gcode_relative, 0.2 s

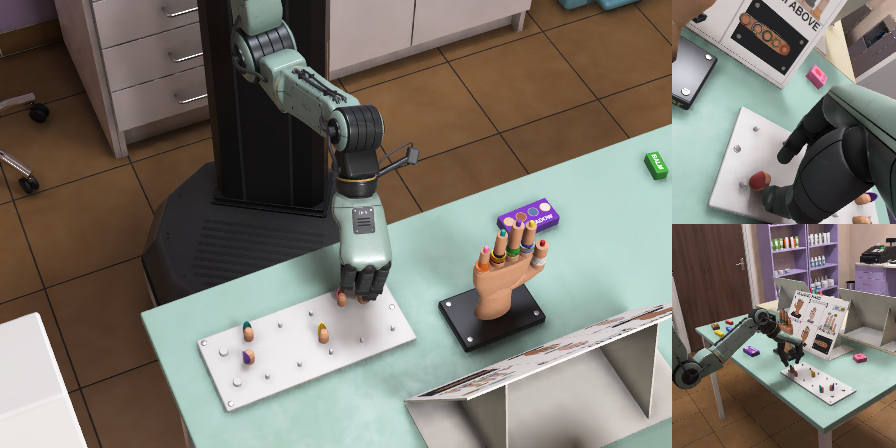R 531 285 65, 3 -9 -100, 95 31 0, 16, tips 19 32 149, 21 81 150, 8 52 89, -13 48 80. Base. Camera 1562 367 1562, -60 -8 -79, -14 99 1

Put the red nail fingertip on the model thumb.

G91 G1 X0.9 Y0.2 Z-10.7 A-2.7 B-1.2 C-5.7 S16.2
